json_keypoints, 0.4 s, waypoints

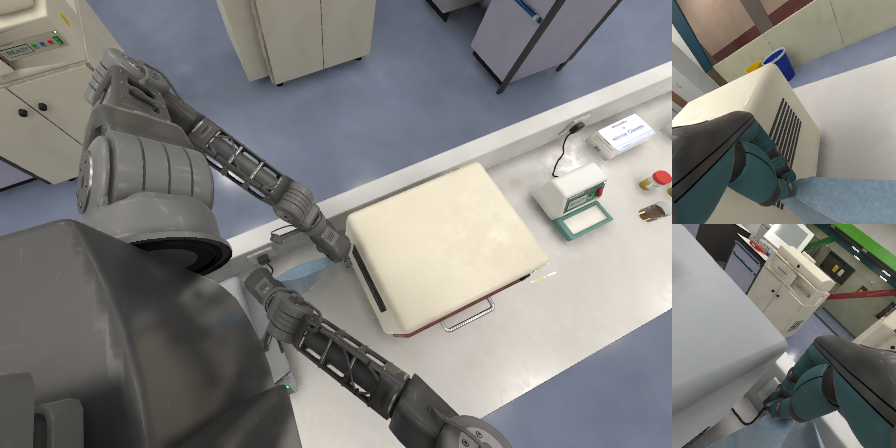R 35 222 257, -3 14 -99, -46 87 14, 0, tips 15 40 126, 22 50 125, 4 47 126, -12 47 122. L 235 242 263, 2 -3 -100, -64 77 -4, 0, tips 15 -37 125, 20 -50 125, 4 -47 126, -12 -47 122. Base. Camera 178 53 1025, 12 34 -93, 95 -32 0
{"right": {"points": [39.1, 204.9, 376.0, 39.8, 212.8, 255.9, 30.5, 230.3, 258.6], "thumb": [15.2, 39.6, 125.9], "index": [22.3, 49.8, 125.4], "middle": [3.9, 47.3, 126.1], "ring": [-12.5, 46.7, 122.0]}, "left": {"points": [233.0, 246.3, 383.4, 228.7, 250.1, 263.1, 241.4, 234.7, 263.8], "thumb": [14.7, -37.4, 124.8], "index": [19.9, -49.8, 125.4], "middle": [3.8, -47.4, 125.7], "ring": [-12.5, -47.3, 121.9]}, "base": [0.0, 0.0, 0.000]}

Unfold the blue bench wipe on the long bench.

{"right": {"points": [39.3, 211.1, 385.8, 37.3, 217.9, 265.6, 28.8, 235.7, 268.4], "thumb": [16.9, 61.6, 116.9], "index": [20.3, 40.0, 121.1], "middle": [4.7, 41.7, 122.8], "ring": [-12.5, 47.5, 122.0]}, "left": {"points": [237.3, 250.5, 383.1, 232.6, 253.9, 262.8, 246.4, 239.5, 263.5], "thumb": [17.0, -57.0, 117.5], "index": [20.2, -37.8, 120.8], "middle": [4.5, -41.5, 122.1], "ring": [-12.5, -47.5, 121.8]}, "base": [-0.1, 0.1, 0.000]}
